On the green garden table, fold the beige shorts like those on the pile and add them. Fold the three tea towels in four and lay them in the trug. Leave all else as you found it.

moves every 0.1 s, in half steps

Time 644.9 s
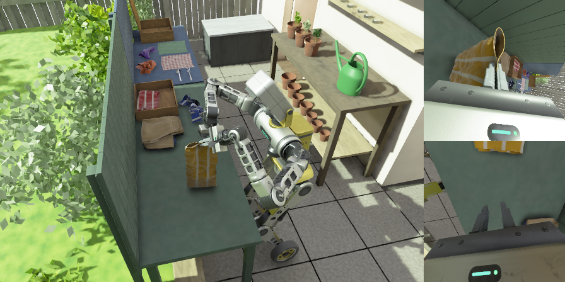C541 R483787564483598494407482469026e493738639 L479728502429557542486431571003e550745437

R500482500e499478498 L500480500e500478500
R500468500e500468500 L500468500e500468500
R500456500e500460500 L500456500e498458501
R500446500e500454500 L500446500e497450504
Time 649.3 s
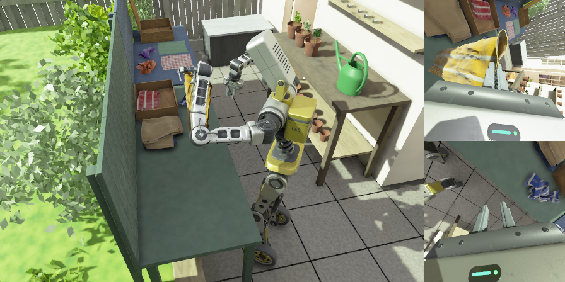C541 R522753636484598508413482546026e583704681 L474694597481557580542431559003e476711500

B500500414
B500500415
B500500416
B500500418
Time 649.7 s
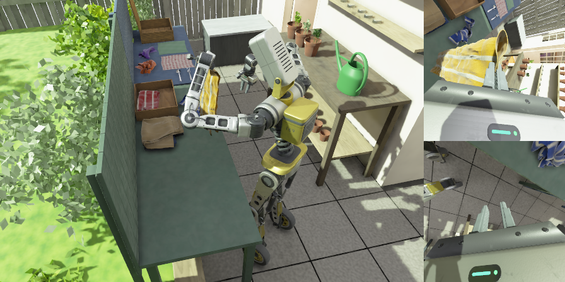C541 R545753650487598512428482567026e616704677 L488694624502557582556431547003e466711530

B500500420
B500500422
B500500424
B500500428
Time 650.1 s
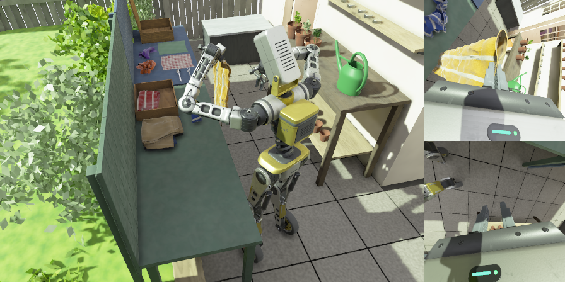C541 R569753657490598514445482582026e644704667 L508694645521557579565431532003e464711559

B500500432
B500500436
B500500440
B500500445
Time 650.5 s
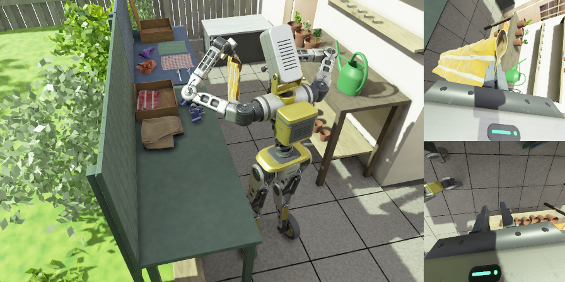C541 R589753658493598516462482591026e665704653 L527694659536557574570431519003e467711583

B500500450
B500500455
B500500461
B500500467
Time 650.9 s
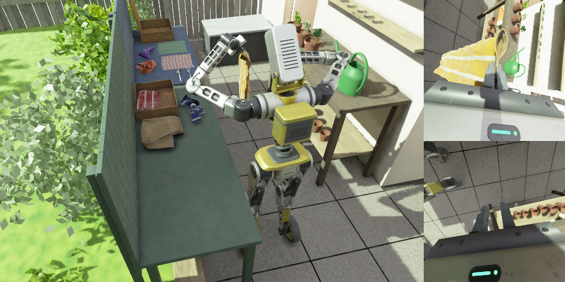C541 R603753657495598517475482595026e678704642 L542694666546557568572431509003e472711599

R498500501 L497500499 B500500473
B500500479
B500500486
B500500492
